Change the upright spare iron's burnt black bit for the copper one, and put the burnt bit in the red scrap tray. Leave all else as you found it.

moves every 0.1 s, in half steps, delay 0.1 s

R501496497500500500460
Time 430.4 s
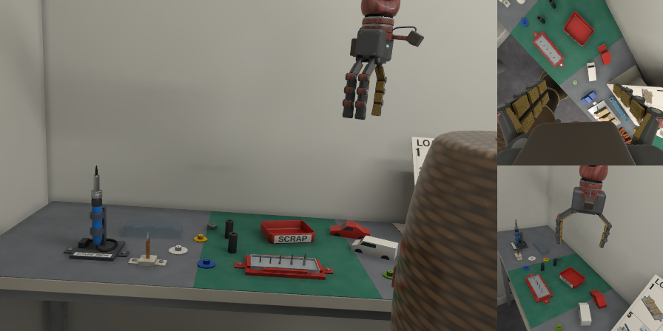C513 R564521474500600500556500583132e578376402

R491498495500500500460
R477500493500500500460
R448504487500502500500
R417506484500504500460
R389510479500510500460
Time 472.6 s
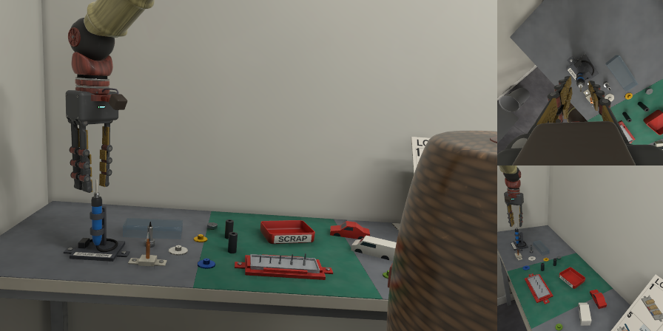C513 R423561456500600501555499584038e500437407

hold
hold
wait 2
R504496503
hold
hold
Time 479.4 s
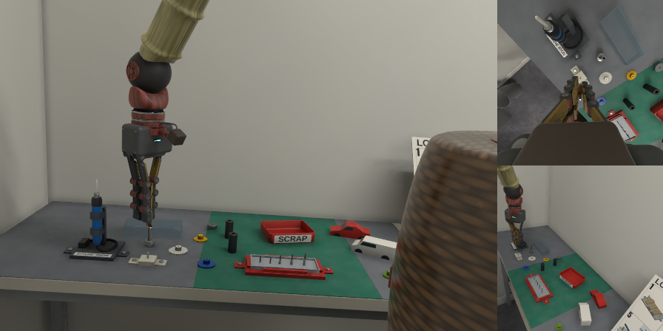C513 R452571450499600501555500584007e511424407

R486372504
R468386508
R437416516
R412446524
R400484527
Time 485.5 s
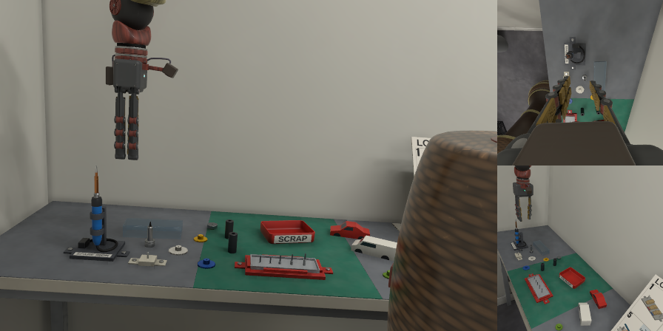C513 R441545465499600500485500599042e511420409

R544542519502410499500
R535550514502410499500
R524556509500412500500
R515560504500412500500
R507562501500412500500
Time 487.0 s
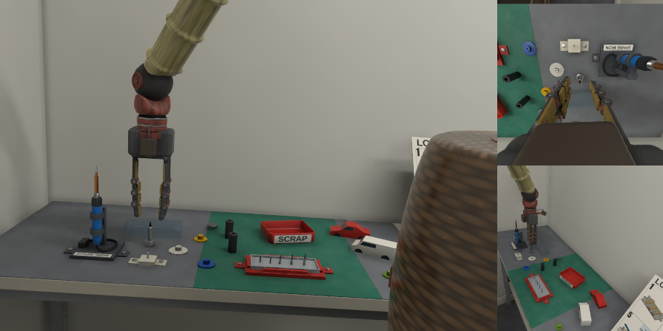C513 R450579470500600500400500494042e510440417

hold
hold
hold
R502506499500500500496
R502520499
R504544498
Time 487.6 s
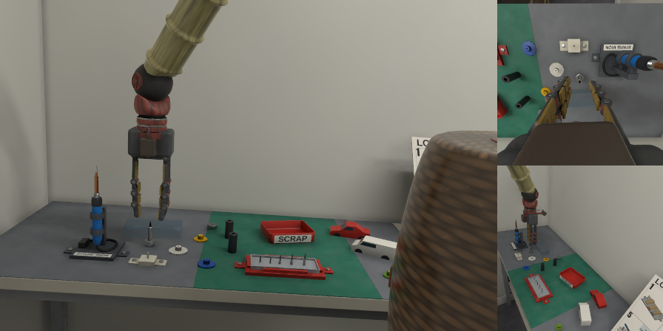C513 R449580470500600500400500494042e510440418

R502560499
R502560499
R502550499501500502500
R504534498
R505524496
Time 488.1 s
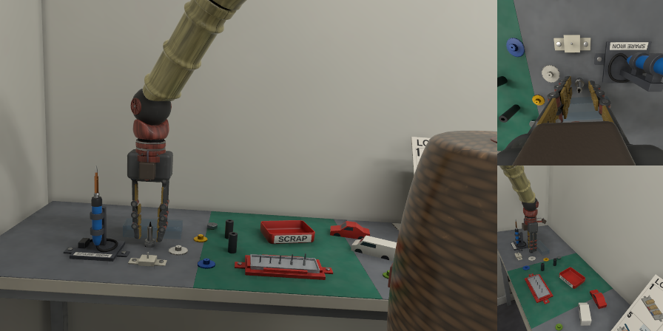C513 R449593470500600500400500494038e508452419

R502508499
hold
hold
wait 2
R501496497500500500472
R501496497500498500500
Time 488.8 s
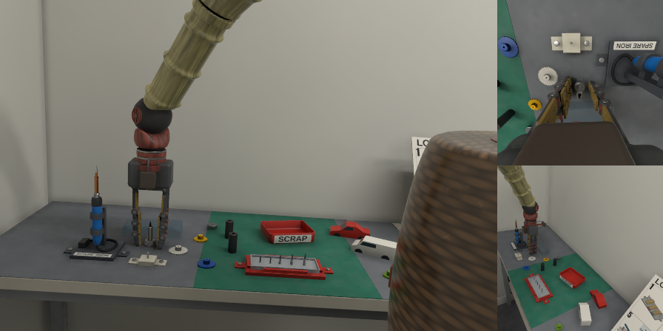C513 R450597470500600500400500494038e508454420

hold
hold
hold
hold
hold
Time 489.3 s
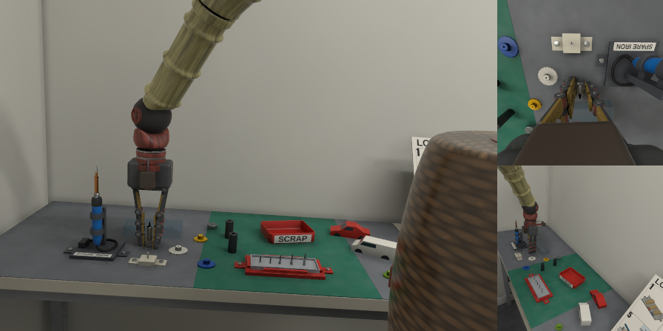C513 R449597470500600500400500493021e508454419

hold
hold
R504490498
R504484498
R502476499
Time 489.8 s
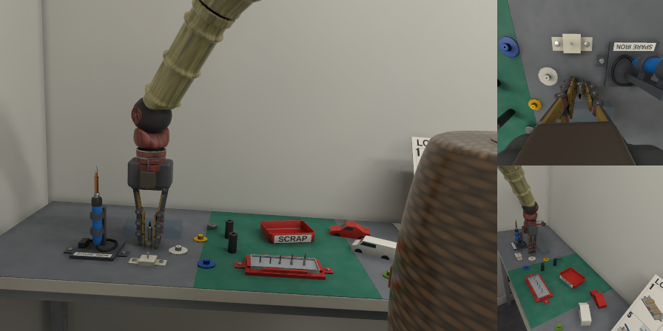C513 R450596470500600500400500493020e508454419

R502474499
R500474500
R502480499
hold
hold
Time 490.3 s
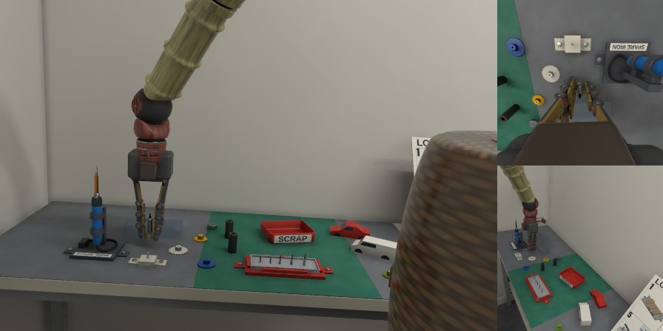C513 R449592470500600500400500493020e508450419

hold
R502494499
hold
hold
hold
R504484498
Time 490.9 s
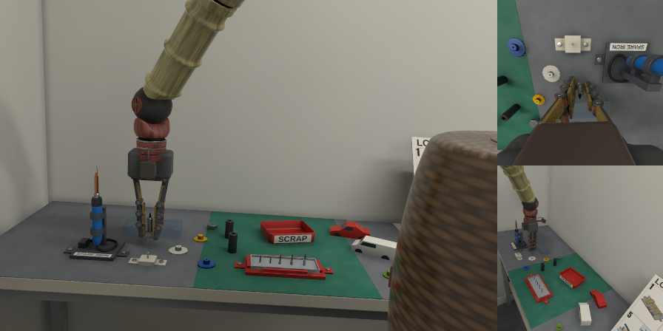C513 R449591470500600500400500493020e508450419

R504474494
R504468480
R509476458
R512486432
R517494415
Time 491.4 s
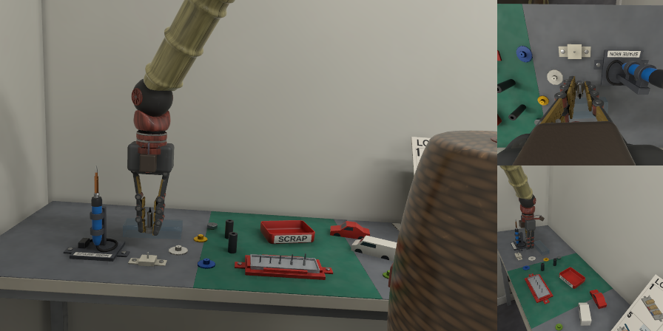C513 R451587464500600500400500493020e509444417

R516500415
R515504433
R510510460
R506514484
R503510496
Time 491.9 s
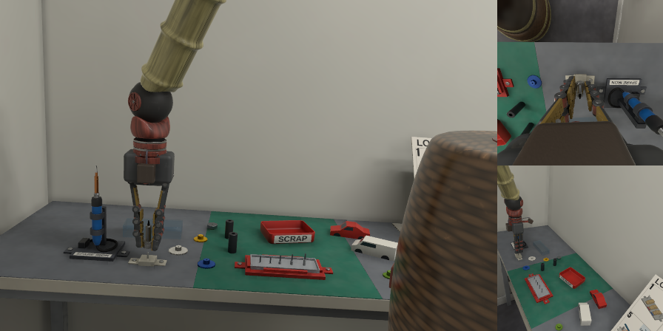C513 R454588448500600500400500493020e507436409

hold
hold
hold
hold
hold
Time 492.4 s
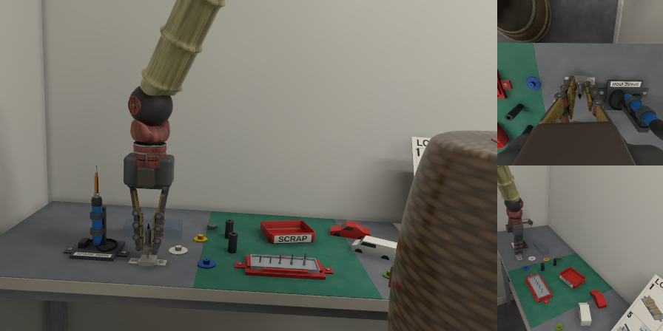C513 R454590448500600500400500493020e507438409

R500502500
R500506500
R502510499
R503508501
hold
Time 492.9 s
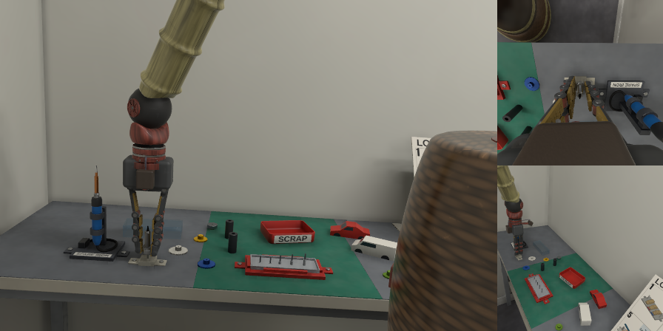C513 R453591448500600500400500493020e507439409

hold
R504502500
R505498502
hold
R504498503
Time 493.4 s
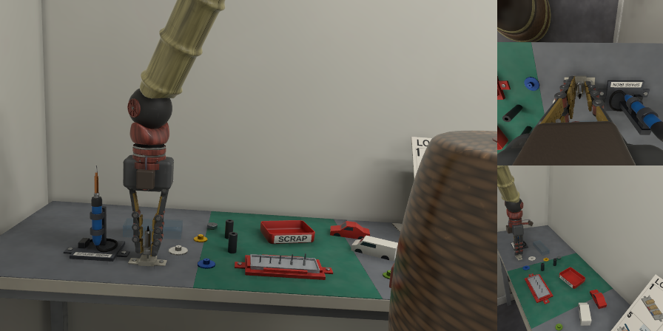C513 R453591448500600500400500493020e507439410

R500496500
R499496498
R500496496
R502496495
R504496494
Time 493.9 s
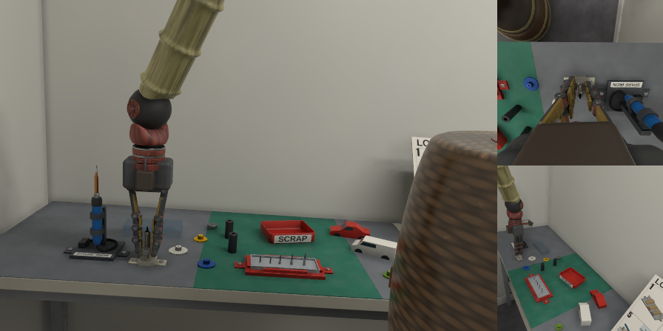C513 R453591448500600500400500493020e506439410

hold
R506496495
R507498497
R507498501
hold
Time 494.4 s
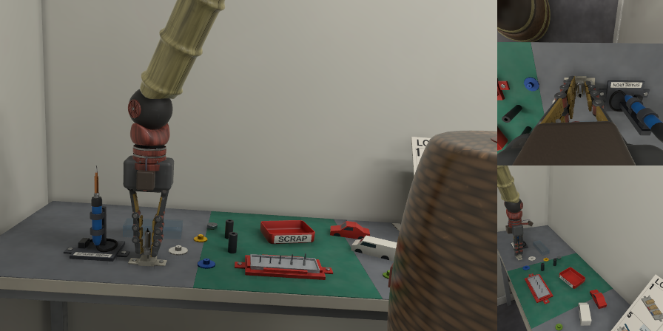C513 R453591448500600500400500493020e507439409

R504500500
R502500499
hold
hold
R502496499
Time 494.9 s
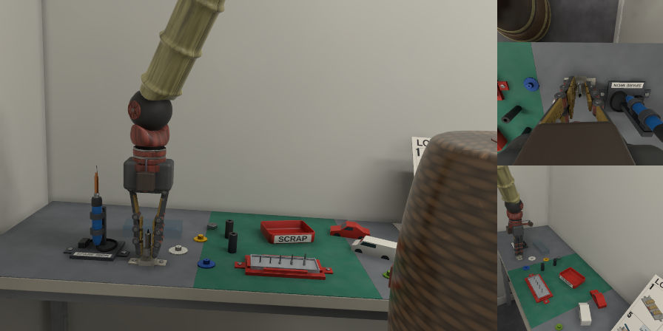C513 R453592448500600500400500493020e507439410

hold
hold
hold
R502500499
R502504499
R502506499
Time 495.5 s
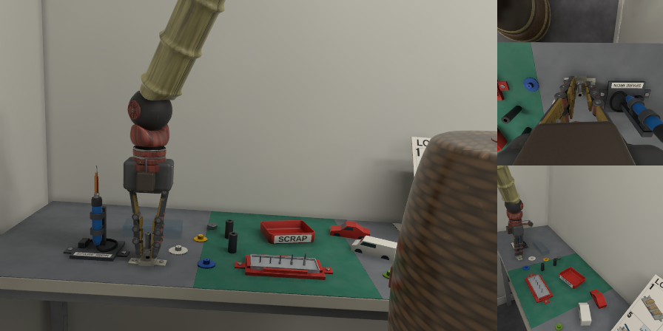C513 R453592448500600500400500493020e507440410

R502504499501500502500
R504502498499500507500
R505500497500500513500
R506498499498500519500
R506498499499500521500
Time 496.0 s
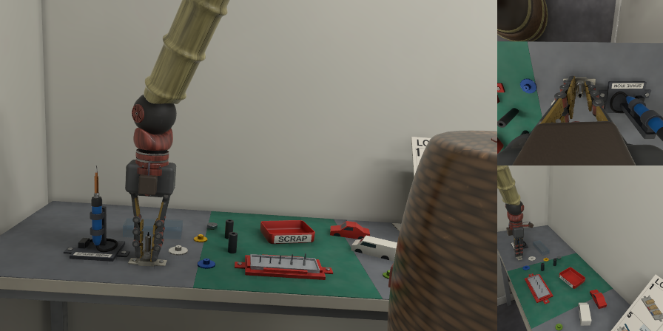C513 R453594448496600500400496493020e508440410

R505498497499500521500
R505498497500500518500
R505496497
R505494497
R505490497
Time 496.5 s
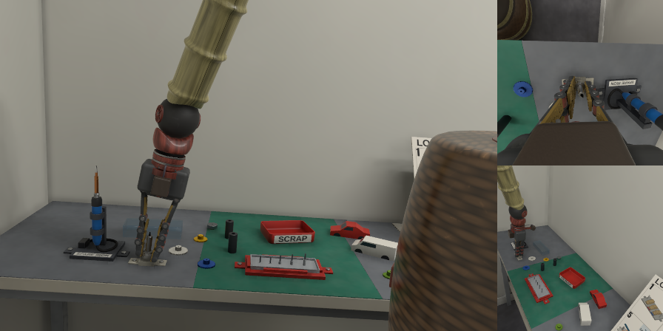C513 R454593448482598499402482494020e512437412

R507486497
R508482498
R508482498
R508486498
R508490498
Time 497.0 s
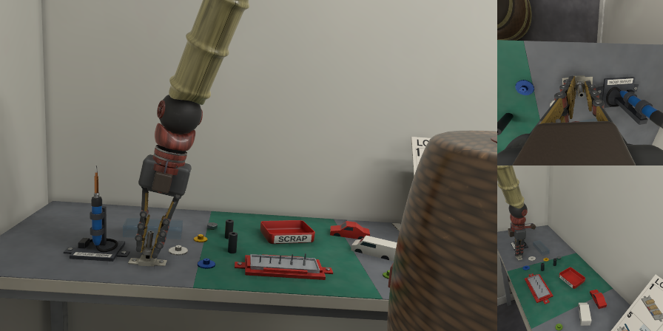C513 R454591449481598499402481493020e513435412

hold
R507494497
hold
hold
hold
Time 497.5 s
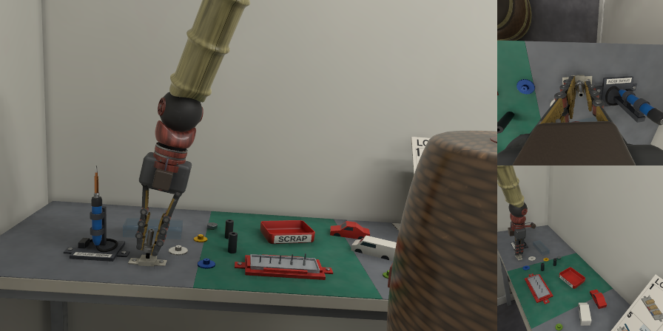C513 R454590449481598499402481494020e514434411

R507494497499500498500
R505490497499500494500
R505484497500500491500
R504482498499500489500
R501478497500500487500
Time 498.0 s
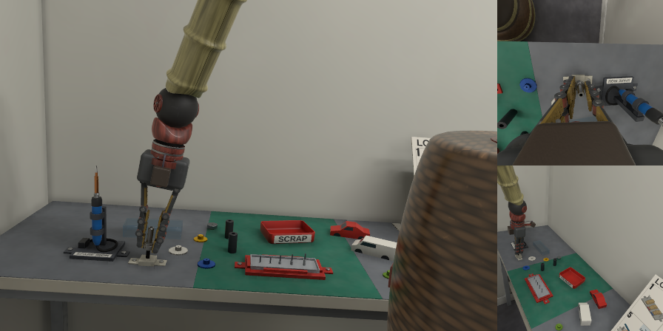C513 R455588448485599499401484494020e513433411

R499476498501500484500
R496470500503500483500
R496466500501500484500
R496464500501500488500
R498464501499500494500
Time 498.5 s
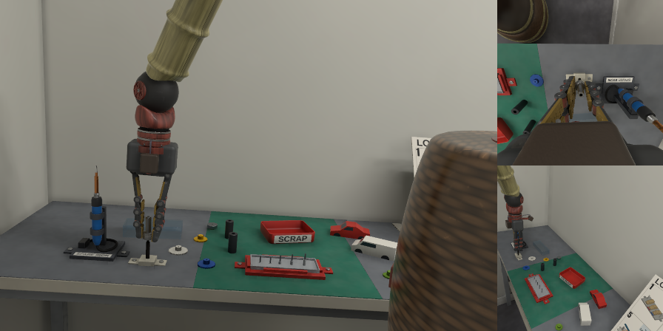C513 R454582448498600500400498494020e509431409

R500470500
R502478499
R504488498
hold
hold
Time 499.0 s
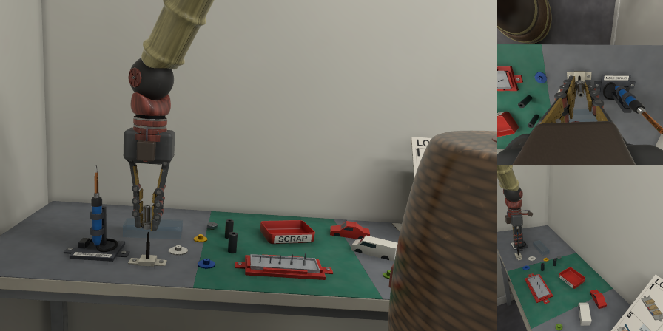C513 R453577448499600500400499494020e510428407

hold
hold
R504484500502502499500
R504466500502508499500
R502442499500532500500
R502428499500556500500
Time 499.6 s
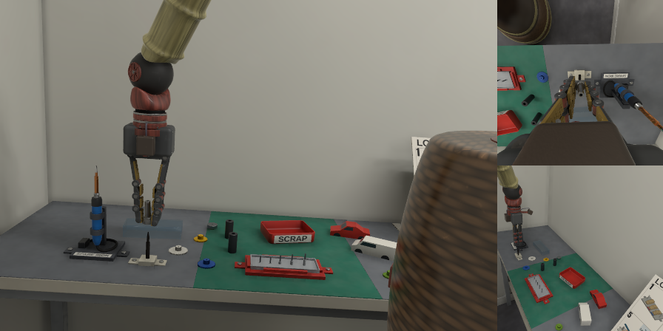C513 R453573448500600501400500498020e510426407

R500428500499576498500
R498436501501584497500
R490442502501586497500
R485442505502586499500
R478446506502586499500
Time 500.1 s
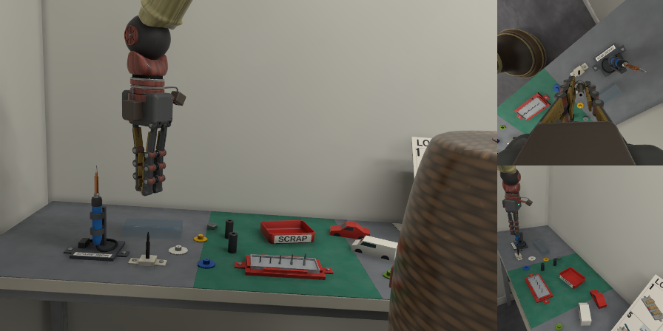C513 R452557449501600502421500561020e513415403

R473452508503588501500
R464458513503588501500
R459464512503588501500
R455474512503586501500
R451478514503586501500
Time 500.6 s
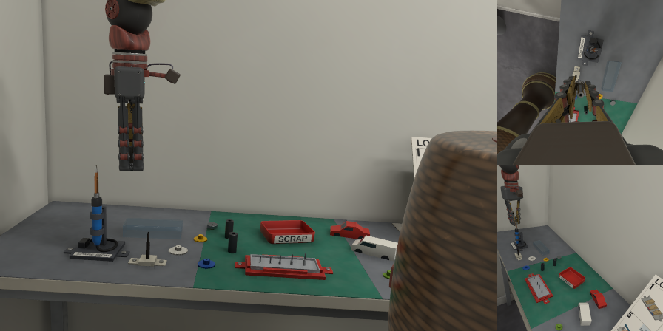C513 R443547451502600503485498599020e512414402

R451484514503588501500
R448484516504586503500
R446488517504574503500
R448492516504558503500
R463504511501536502500
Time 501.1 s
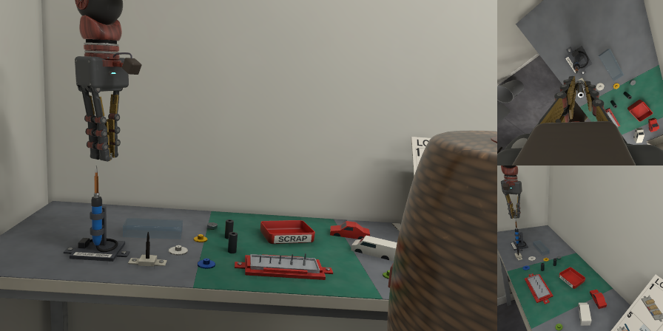C513 R429544455503600503552496585020e505421403

R483514506501516502500
R496512502
R503502501
hold
hold
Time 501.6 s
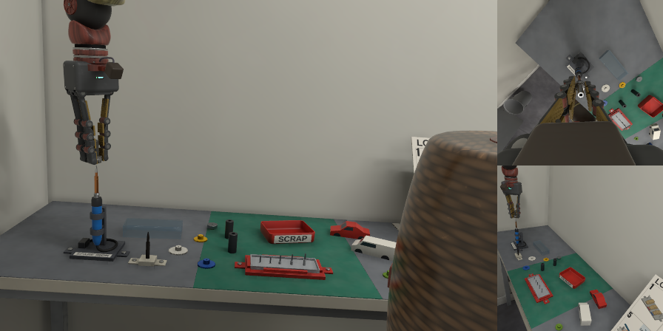C513 R424547456503600503561495579020e502427404

hold
hold
hold
R504508498
R504520498
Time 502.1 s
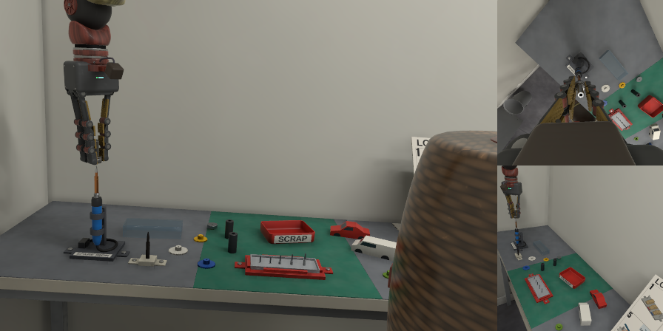C513 R424547456503600503561495579020e502428404

R504536498
R503540501
R503534501
R503520501501496502500
R504508500501478502500
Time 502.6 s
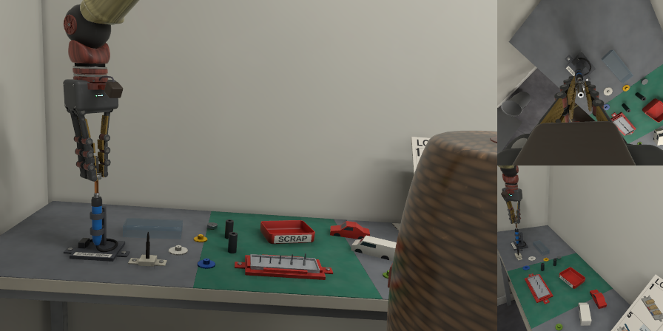C513 R424556456503600503561495579020e500433405

R506500499501458502500
R505500497500446500500
R504500498500444500500
R504500500500442500500
R504500500500442500500
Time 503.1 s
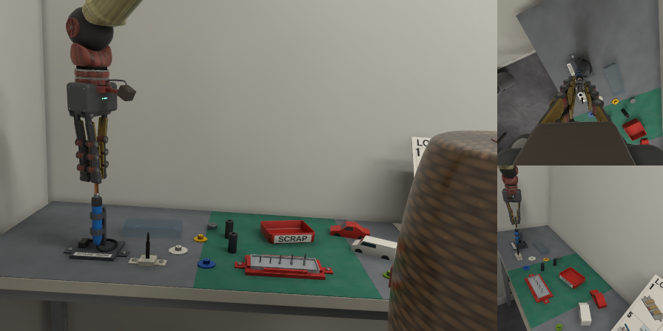C513 R424557456501600505527495596020e501433404

R505500502500442500500
R504500503500444500500
R501502502500444500500
R502502499500442500500
R501502497500442500500
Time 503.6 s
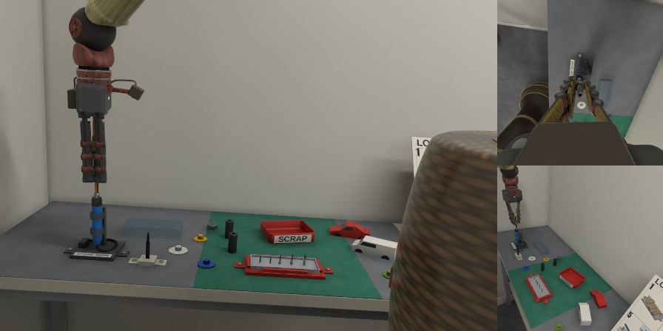C513 R424557456499600505477495597020e501432405

R504502498500442500500
R504502500500442500500
R504502500501442502500
R504504500499444503500
R503504501498446501500
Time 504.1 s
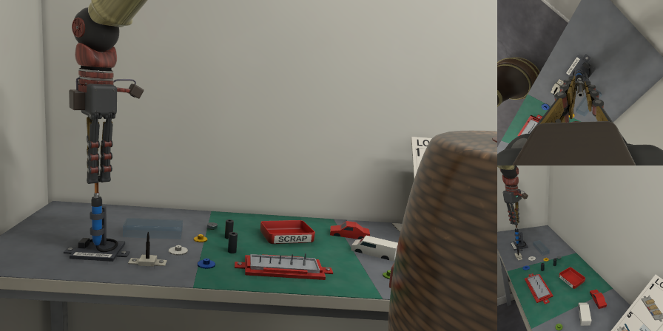C513 R425557456497600504433495574020e502431405

R503504501500464500500
hold
hold
hold
R504502498497528499500
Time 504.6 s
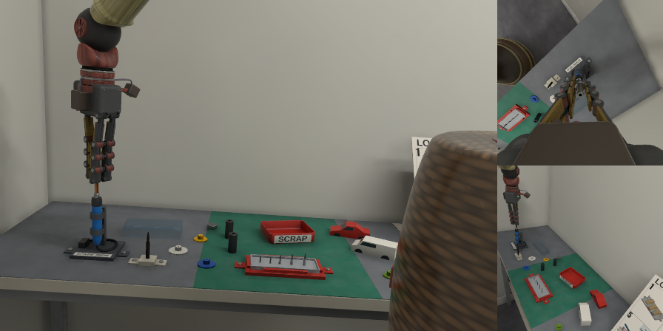C513 R424557456496600504419495559020e502431405

R503498496496556497500
R504498498496572497500
R507498501499574498500
R506498504500574500500
R503500505500574500500
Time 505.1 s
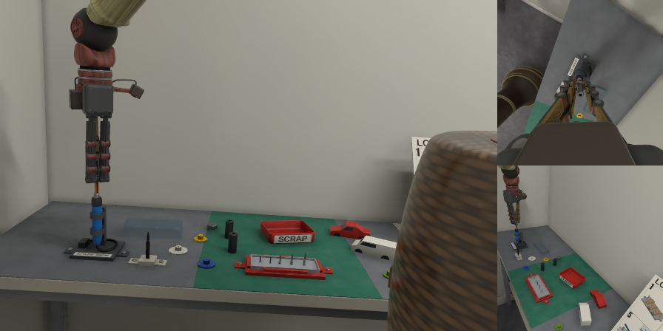C513 R425557456499600503456497590020e502432405

R499500503500574500500
R497498499501574502500
R499494498501572502500
R501494497501572502500
R504496498500572500500
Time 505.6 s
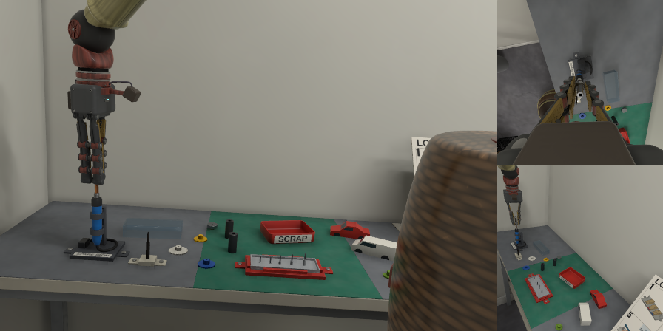C513 R424557456501600503517497598020e501433405

R503498501501568502500
R504498503499544503500
R504496503499518503500
R503496501500504500500
hold
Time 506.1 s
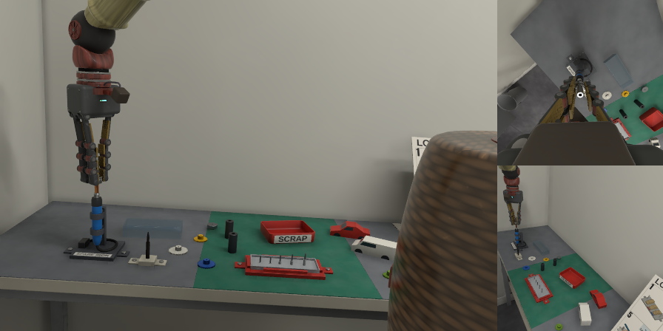C513 R425558456501600502553498585020e501434406

hold
hold
R503500501501460502500
R502504499501422502500
R502506499500400500500
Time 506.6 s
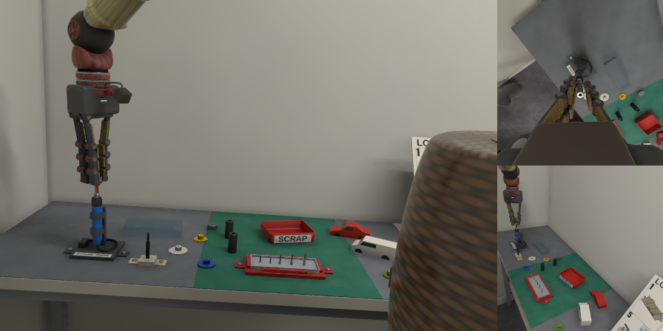C513 R425558456501600503539497592020e501434405

R502504499500406500500
R503502501500438500500
R503502501500474500500
hold
hold
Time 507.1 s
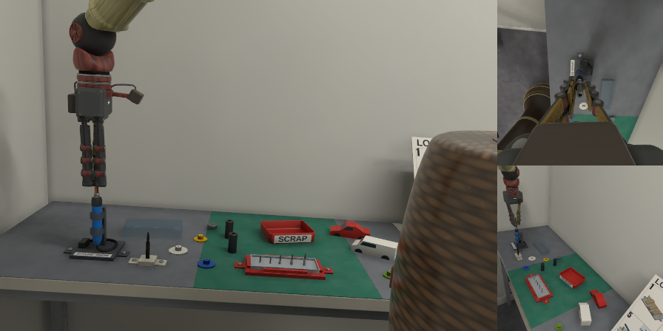C513 R424559456500600503486497599020e501434405

hold
R506494499501472502500
R509492500501444502500
R506494504500430500500
R502496504500430500500
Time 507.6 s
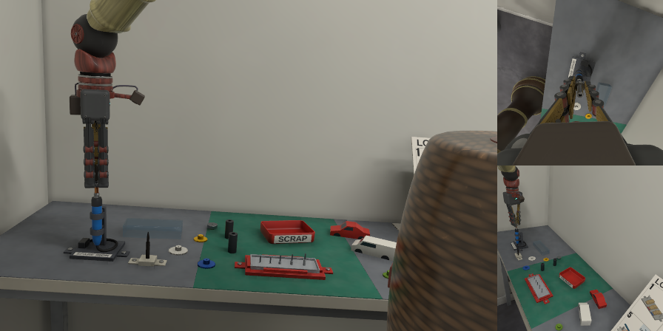C513 R425559456499600503462497593020e501433405

R498498501500430500500
R498498496500428500500
R502498495500428500500
R506498495501428502500
R508498498501428502500
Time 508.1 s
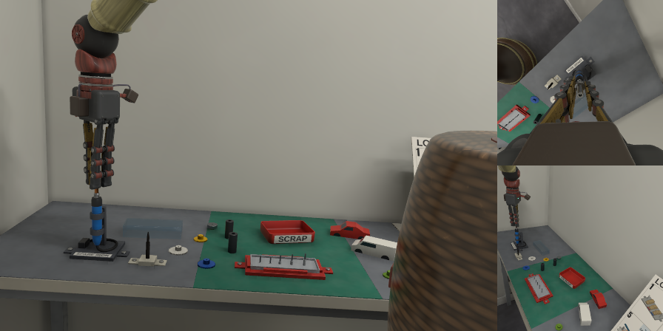C513 R424560456498600502416497554020e501434406

R510498502500428500500
R505498502500430500500
R503500501500434500500
R502498499500456500500
hold
